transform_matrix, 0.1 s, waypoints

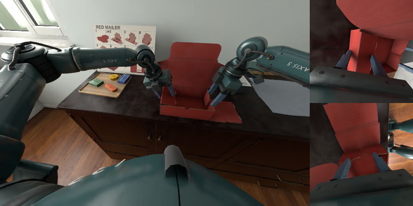R 484 -193 77, 1 16 -99, -100 1 -1, 66. L 490 16 63, 14 -42 -90, -8 -91 41, 56. Base. Head 9 46. Camera 108 13 392, 69 10 -72, 15 -99 0
right matrix: -0.012 -1.000 0.011 0.484 -0.987 0.014 0.158 -0.193 -0.158 -0.009 -0.987 0.077; gripper: 0.066
left matrix: 0.987 -0.076 0.141 0.490 -0.011 -0.909 -0.417 0.016 0.160 0.410 -0.898 0.063; gripper: 0.056
base: 0.000 0.000 0.000
head: 0.150 0.801

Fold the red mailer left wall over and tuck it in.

right matrix: -0.010 -1.000 0.002 0.484 -0.987 0.011 0.158 -0.192 -0.158 -0.001 -0.987 0.068
left matrix: 0.975 -0.076 0.211 0.491 -0.011 -0.956 -0.294 0.013 0.224 0.284 -0.932 0.056; gripper: 0.050
head: 0.153 0.800
